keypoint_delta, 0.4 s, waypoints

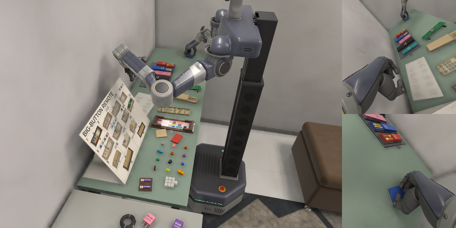R 183 913 1868, 0 100 0, -98 0 -18, 7, tips 17 30 106, 18 62 107, 6 43 74, -10 40 66, -22 39 60. L -182 711 1164, 0 100 0, -13 0 -99, 8, tips 17 -31 106, 18 -63 108, 6 -43 74, -10 -41 66, -22 -39 59. Base. Camera 915, 2 63 77, 100 -3 0

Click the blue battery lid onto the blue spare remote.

R492502475505500500496501498t500500500i499502501m500500500r500500499l500500500 L500500500t500500500i500500499m500500499r499500499l500500500 B500500500
